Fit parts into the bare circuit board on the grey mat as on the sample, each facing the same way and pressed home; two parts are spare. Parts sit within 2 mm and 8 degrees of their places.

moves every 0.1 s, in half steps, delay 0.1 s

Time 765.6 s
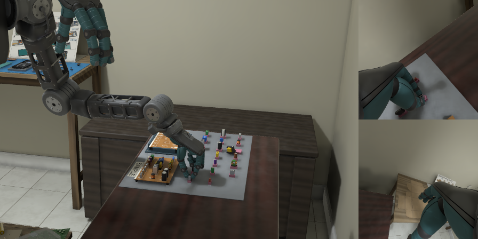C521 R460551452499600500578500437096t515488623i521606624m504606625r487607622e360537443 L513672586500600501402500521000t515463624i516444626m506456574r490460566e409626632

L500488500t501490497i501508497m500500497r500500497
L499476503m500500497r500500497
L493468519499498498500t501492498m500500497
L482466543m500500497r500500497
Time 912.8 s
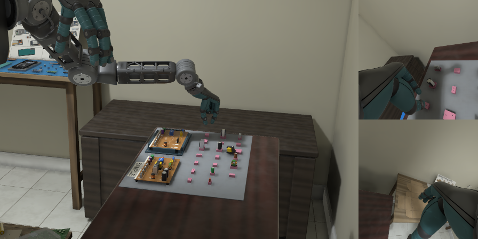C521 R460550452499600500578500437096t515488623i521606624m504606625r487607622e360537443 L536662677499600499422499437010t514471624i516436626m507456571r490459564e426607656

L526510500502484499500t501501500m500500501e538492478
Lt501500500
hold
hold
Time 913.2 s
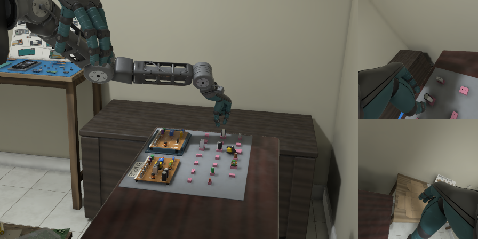C521 R460551452499600500578500437096t515488623i521606624m504606625r487607622e360537443 L545662677500600501432500426013t515473624i515433626m507456574r490459566e437604651

L509514499
L517526496
L515526497
L504522499t500495500i501506500
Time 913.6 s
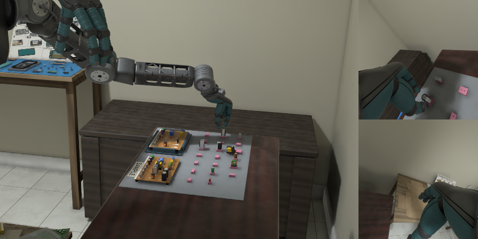C521 R460551452499600500578500437096t515488623i521606624m504606625r487607622e360537443 L546665677500600501432501427013t515473624i515433626m507456574r490459566e439603649

L498516501
L500510500t500495500i501507500
Lt500495500i501506500
Li501506500
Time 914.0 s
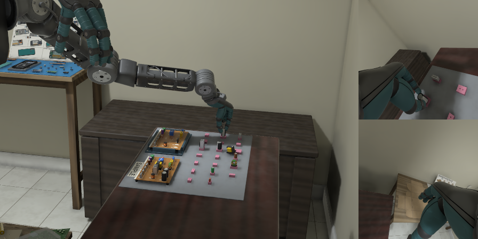C521 R460551452499600500578500437096t515488623i521606624m504606625r487607622e360537443 L547669677500600501432501427006t515468624i516439626m507456574r490459566e441603648

Lt500497499i500505498
Lt501493497i501509496m500500498r500500498
Lt501491497i501509496m500500497r500500497
L500490500t501490497i502510497m500500497
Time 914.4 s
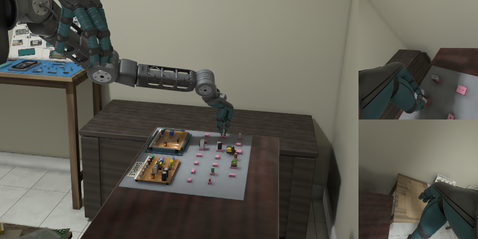C521 R460551452499600500578500437096t515488623i521606624m504606625r487607622e360537443 L547669677500600501432501427004t515468624i516442625m507456573r490459565e441603648

L499478498m500500497r500500497
L495472496500510500500m500500497r500500497
L487474492500522500500i501509497m500500497
L478482485500540500500m500500497r500499497
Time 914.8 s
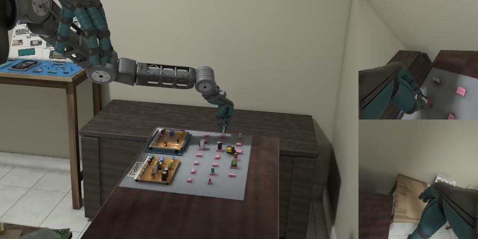C521 R460550452499600500578500437096t515488623i521606624m504606625r487607622e360537443 L546664676500600501428501430004t515468624i516442626m507456569r490459561e437604651

L470490476500558500500
L464496474500568500500m500500497r500499497
L462500472499572498500
L464500471497572499500
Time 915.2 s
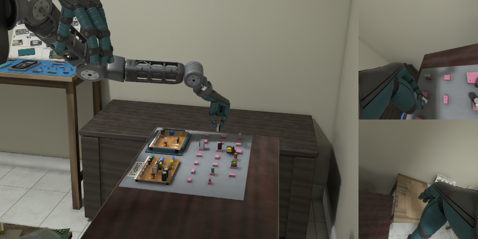C521 R460551452499600500578500437096t515488623i521606624m504606625r487607622e360537443 L541662672500600502408501461004t515468624i516442626m507456566r490458558e428604659

L464500471497572499500m500499497r500499498
L465498473499574498500
L465500473499574498500
L465500473497572499500
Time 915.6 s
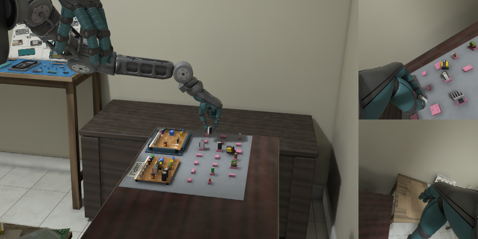C521 R460551452499600500578500437096t515488623i521606624m504606625r487607622e360537443 L533663666501600501401501514004t515468624i516442626m507455563r490457556e420599666

L464500471498572501500
L464498471500574500500
L464500471499574498500
L464500471497572499500
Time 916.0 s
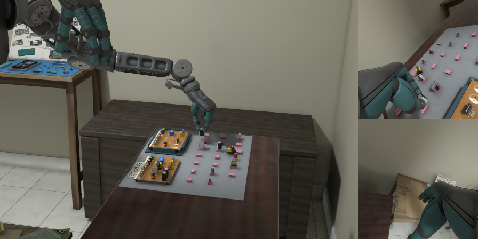C521 R460551452499600500578500437096t515488623i521606624m504606625r487607622e360537443 L525663659501600500423500563004t515468624i516442626m507455563r490457555e421598668

L464500471498572501500
L467500471500574500500
L465500473500574500500
L464500471501572502500
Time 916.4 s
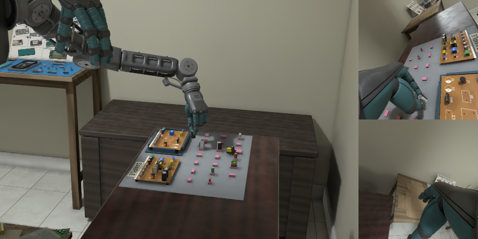C521 R460551452499600500578500437096t515488623i521606624m504606625r487607622e360537443 L517663653500600499467501594004t515468624i516442626m507455563r490457555e427596666

L464500471501572502500
L465500473500572500500e533480492
L465500473498572501500
L465504473501570502500
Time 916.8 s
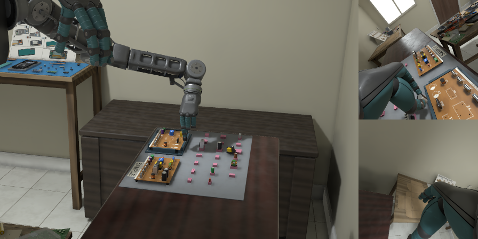C521 R460550452499600500578500437096t515488623i521606624m504606625r487607622e360537443 L510662647499600499521501598004t515468624i516442626m507455563r490457555e434593664

L468506473500564500500
L475508480500548500500
L483510489501530502500
L492508496501514502500
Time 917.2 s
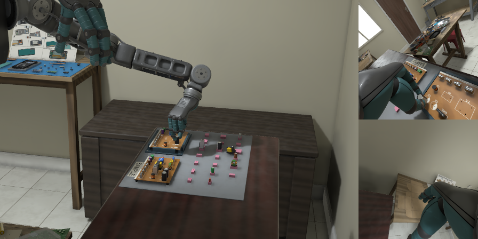C521 R460551452499600500578500437096t515488623i521606624m504606625r487607622e360537443 L503664641499600500562501578004t515468624i516442626m507455563r490457555e438591662

L499502498498504501500
hold
hold
L499504498502502499500
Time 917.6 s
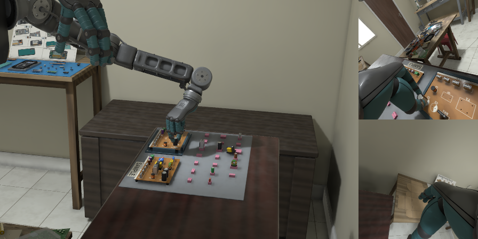C521 R460551452499600500578500437096t515488623i521606624m504606625r487607622e360537443 L502664641498600499567502574004t515468624i516442626m507455563r490457555e439591662

L498508497503504498500
hold
L500504500
L501506502
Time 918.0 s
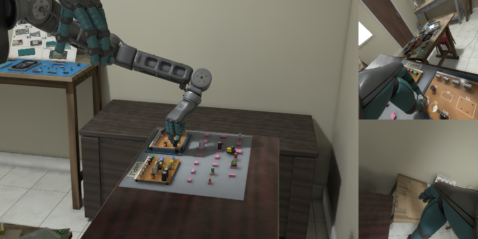C521 R460551452499600500578500437096t515488623i521606624m504606625r487607622e360537443 L502665640499600501569500573004t515468624i516442626m507455563r490457555e439592662

L500506500
hold
hold
hold
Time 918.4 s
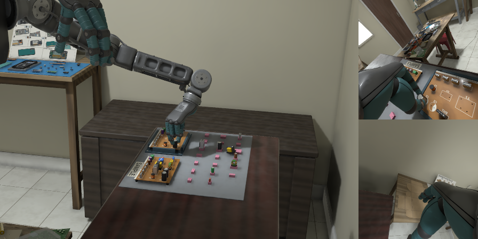C521 R460551452499600500578500437096t515488623i521606624m504606625r487607622e360537443 L502666640499600501569500573004t515468624i516442626m507455563r490457555e439592661

hold
L500502500t502485496i502513496m500501501r500500501
L500504500t504471488i505527488m500501502r500500502
L497508499t507457476i509540475
L494512499t507455473i510544470
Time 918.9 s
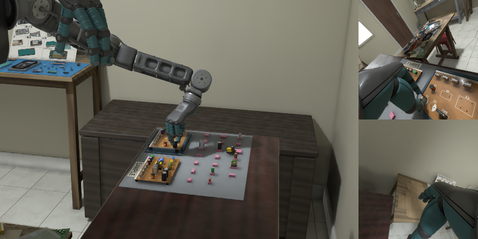C521 R460551452499600500578500437096t515488623i521606624m504606625r487607622e360537443 L502667640499600501569500573002t515466624i516442626m507456564r490457557e439592661

L490520499t507455473i510545469m500499499r500500499
L487526499
L484526498t507456473
hold
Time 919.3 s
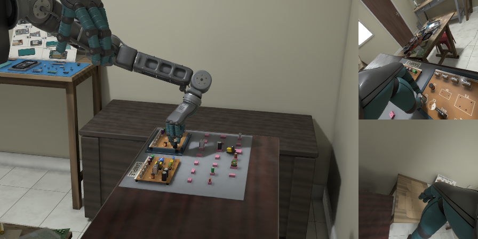C521 R460550452500600500578500437096t515488623i521606624m504606625r487607622e360537443 L502667641499600501569500573001t515464623i516441626m507455563r490457556e439592661

hold
L488518496t503476490i505526488
L491512497t500501500i500501500
L494508499t500502500i500498500
L497506499t500503500i499495500
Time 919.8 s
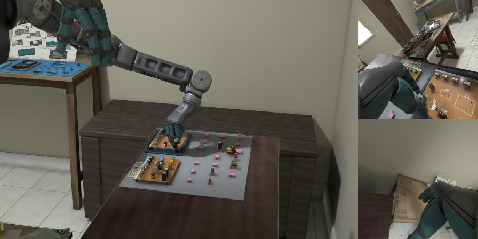C521 R460551452500600500578500437096t515488623i521606624m504606625r487607622e360537443 L502667641499600501569500573004t515467624i516441626m507455563r490457556e439593661

L499502498t501504500i500493500m500500502r500501502
Lm500501506r500501505
Lt501503500i500497500m500501504r500503506
Lt500501501m499501507r500502506
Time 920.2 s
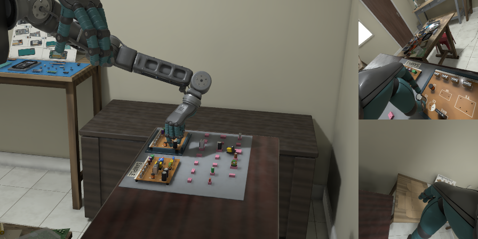C521 R460551452499600500578500437096t515488623i521606624m504606625r487607622e360537443 L502668640499600501569500573011t515471624i516435626m507455565r490458558e439593661

Lr500501505
Li500501500m500500505
L500496500m500500502
L500490500m500500502r500500501
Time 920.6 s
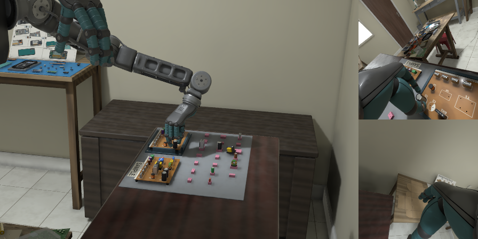C521 R460551452499600500578500437096t515488623i521606624m504606625r487607622e360537443 L502668640499600501569500573012t515472625i515434626m506456572r490460565e439593661

L500482500
L502476499500498500500
L505476489500488500500t500496499i500503499
L512484475500472500500t500492498i500507498m500500498r500500499
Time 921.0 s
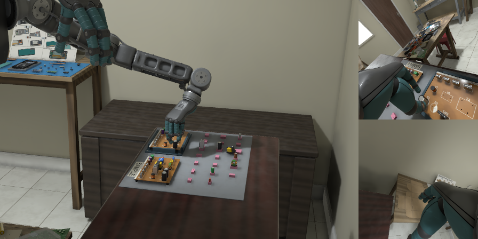C521 R460551452499600500578500437096t515488623i521606624m504606625r487607622e360537443 L502664640499600501568500573012t515472625i516434626m506456574r490460566e438591662

L519492459500456500500t500498499i500502499m500500501r500499500
L525498443500440500500t500496499i500504499m500500499r500500499
L528500436500432500500t501495499i501505499m500500497r500500497e472524501
L528500436500430500500r500500497e468524502
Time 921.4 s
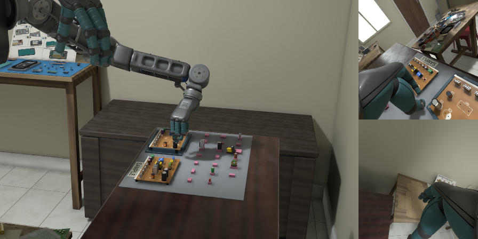C521 R460551452499600500578500437096t515488623i521606624m504606625r487607622e360537443 L506662632499600501542500591005t515467623i516439624m506457574r490460565e435594662

L530500437499428498500t500496499m500500497r500500497e466528499
L529500435499428498500t499504501i499495501m500500503r500500503
L529500435499428498500t499500500i499499500m500500502r500500502
L529500435500428500500t499504501i499496501m500500504r500500503
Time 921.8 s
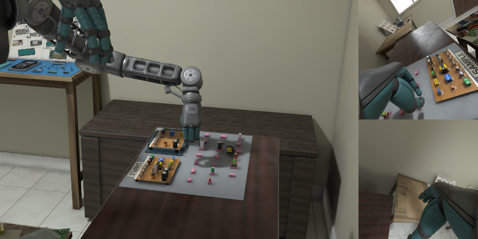C521 R460551452499600500578500437096t515488623i521606624m504606625r487607622e360537443 L513662616499600500484499599000t516464623i516441624m506457572r490460564e427601662

L529502435500430500500t500498500i500502500m499500500r500499500
L528500434502430499500t501496499i501504499m500500497r500500497
L528500434502428499500t501495499r500500497
L531500434500428500500t499504501i499497501m500500502r500501502e496544450
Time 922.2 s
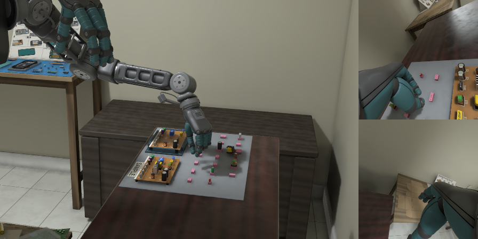C521 R460551452499600500578500437096t515488623i521606624m504606625r487607622e360537443 L519662602499600501436499577000t516462623i516443623m506457571r490459563e425606657

L529504435499430498500t500502501i499497501m500500503r500500503e499556429
L529512438502432499500t500497500i500501500m500499500r500499500e499556415
L524518449502442499500t501494499i501505499m500500497r500500497
L519518464500460500500t500504501i500498501m500500502r500500501
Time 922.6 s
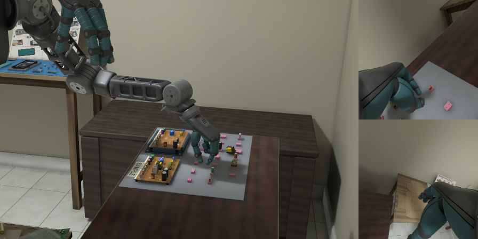C521 R460551452499600500578500437096t515488623i521606624m504606625r487607622e360537443 L525663590499600501409499541000t515463623i516442624m506456573r490460565e425615645

L510516482500478500500m500500502
L504508495502490499500
Li499498501m500500501
hold
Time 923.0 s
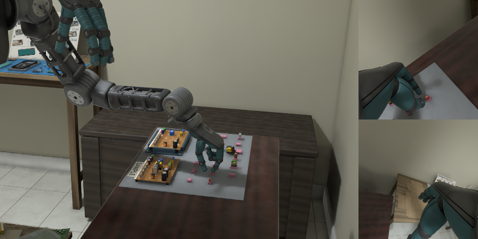C521 R460551452499600500578500437096t515488623i521606624m504606625r487607622e360537443 L527666585500600501402500521003t515466624i516440625m506456573r490460566e425620636

hold
L502514492
L506526484
L506526487
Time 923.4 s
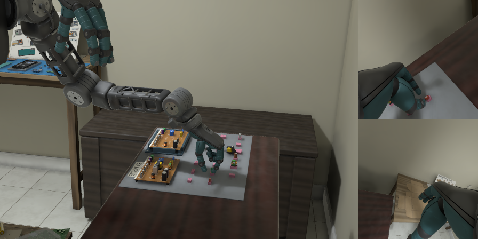C521 R460551452499600500578500437096t515488623i521606624m504606625r487607622e360537443 L528667584500600501402500521004t515467624i515439626m506457574r490460566e425620635

L502520496t500495500i501506500
L499516503
L498512501t500495500i501507500
Lt500495500i501507499
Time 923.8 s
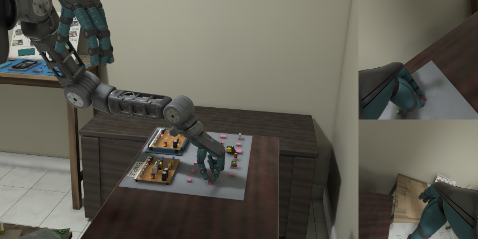C521 R460551452499600500578500437096t515488623i521606624m504606625r487607622e360537443 L528672583500600501402500521000t515464624i516443626m506457574r490460566e426620633

Lt500499500i501503499
Lt500494498i501507497m500500499r500500499
Lt501491496i501509496m500500497r500500497
L500498500
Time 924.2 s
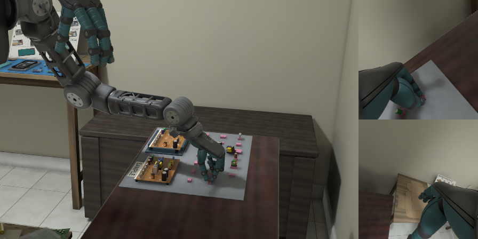C521 R460551452499600500578500437096t515488623i521606624m504606625r487607622e360537443 L528673583500600501402500521000t515463625i517445626m506457574r490460566e426621633

L500488500t501491497i502510497m500500497r500500497
L499476503m500500497r500500497
L498460511500490500500m500500497
L494448523500478500500m500500497r500500497
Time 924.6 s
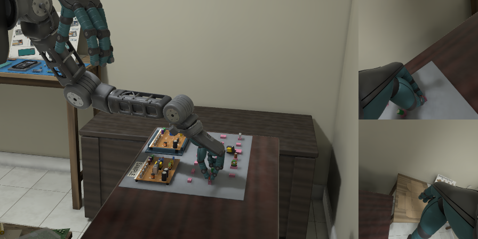C521 R460551452499600500578500437096t515488623i521606624m504606625r487607622e360537443 L528670583500600501402500521000t515462624i517446626m506456570r490459562e426620633

L487450542500460500500
L482460560500442500500i501509497m500500497r500499497
L477474568500432500500
L480484571501430497500m500500497r500499498
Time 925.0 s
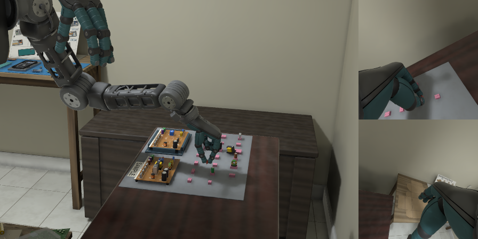C521 R460551452499600500578500437096t515488623i521606624m504606625r487607622e360537443 L526660591500600501400500493000t515462624i517446626m506456567r490459559e421622633

L481492573502428499500
L479498574502426499500m500499498r500499499
L478500572502428499500e496508472
L478502572503428501500e502506475
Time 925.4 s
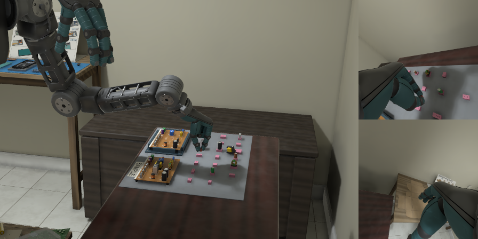C521 R460551452499600500578500437096t515488623i521606624m504606625r487607622e360537443 L521657607502600501418502443000t515462624i517446626m507456564r490458557e416626626

L479502574503428501500e510504472
L481502573503428501500e516502470
L480502571503428501500e522498471
L480502571503428501500e528494474
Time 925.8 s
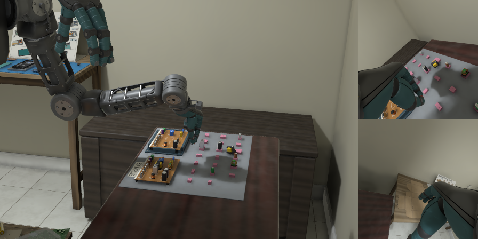C521 R460551452499600500578500437096t515488623i521606624m504606625r487607622e360537443 L516658623501600503459503409000t515462624i517446626m506455563r490457556e418627621

L478502572503428501500e533492478
L479500574503428501500e539490468
L481500573504428502500e547486448
L481500570504428502500e554480448
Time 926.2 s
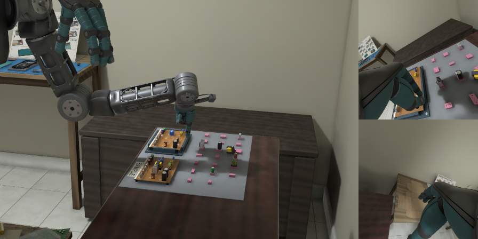C521 R460551452499600500578500437096t515488623i521606624m504606625r487607622e360537443 L511657639500600505512505401000t515462624i517446626m506455563r490457556e424625615

L480500571503428501500e562472457
L480500575503428501500e570462464
L479502574502428503500t502491498r500499499e577450476
L481502573502430503500e582442494
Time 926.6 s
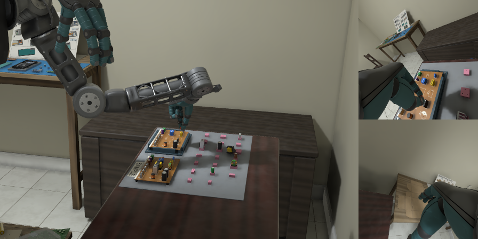C521 R460551452499600500578500437096t515488623i521606624m504606625r487607622e360537443 L507657655497600505562506422000t515462624i517446626m506455563r490457556e437619605

L480510575504430502500e582434516
L479522574502430503500e577428540
L483534561501440502500e562432558
L487538547501454502500e539448567
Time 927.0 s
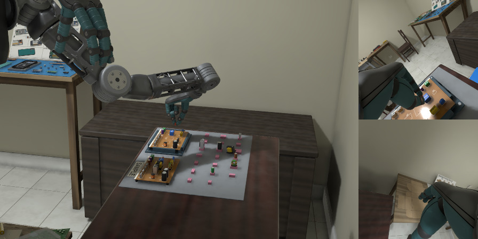C521 R460551452500600500578500437096t515488623i521606624m504606625r487607622e360537443 L502660670492600503593508464000t516461625i517446626m507455563r490457555e454605608

L492534524501474502500e516470554
L497524509500490500500
L498514501
hold
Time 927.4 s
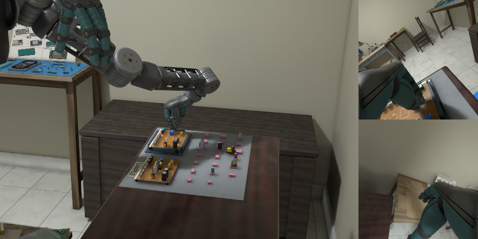C521 R460551452499600500578500437096t515488623i521606624m504606625r487607622e360537443 L500667677491600502599509486000t516461625i517446626m507455563r490457555e460598620

hold
hold
hold
L502504499
L502506499501500502500
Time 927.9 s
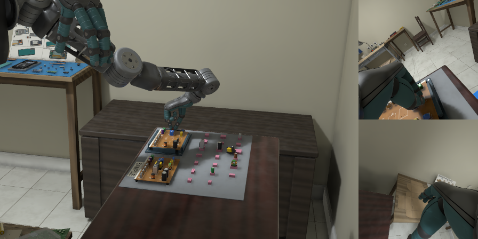C521 R460551452499600500578500437096t515488623i521606624m504606625r487607622e360537443 L500668677491600502599509486000t516461625i517446626m506455563r490457555e459598620

L501506502
L501504502
L500506500
hold
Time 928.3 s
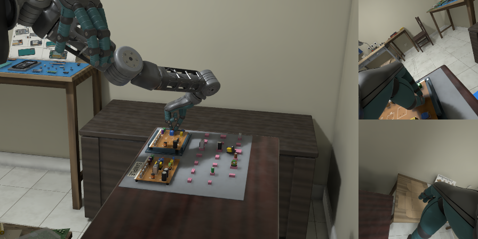C521 R460551452499600500578500437096t515488623i521606624m504606625r487607622e360537443 L500669677491600502599510486000t516461625i517446626m506455563r490457555e460597621

hold
L500502500
hold
hold
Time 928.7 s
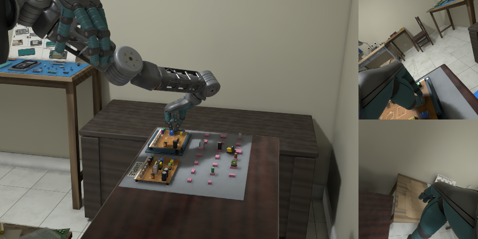C521 R460551452499600500578500437096t515488623i521606624m504606625r487607622e360537443 L500669677491600502599510486000t516461625i517446626m506455563r490457555e460597621

L500498500
L499496498501500497500
L497498499502500492500
L494500499502502489500
L494504499502500492500
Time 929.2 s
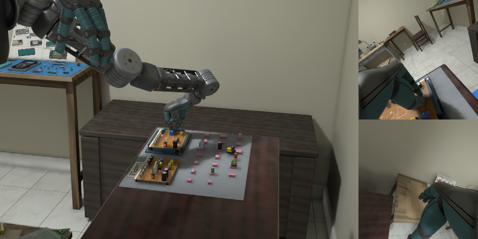C521 R460551452499600500578500437096t515488623i521606624m504606625r487607622e360537443 L500669677494600503599507486000t516461625i517446626m507455563r490457555e459599619

L497506499502500496500
hold
hold
L497498499
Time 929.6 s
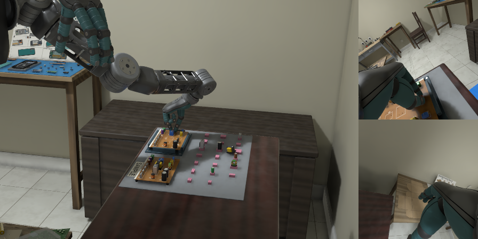C521 R460551452499600500578500437096t515488623i521606624m504606625r487607622e360537443 L500669677498600504599503485000t516462625i517446626m506455563r490457555e458601615

L497496499
L499496498499500506500
L500498500498498508500
L500504500
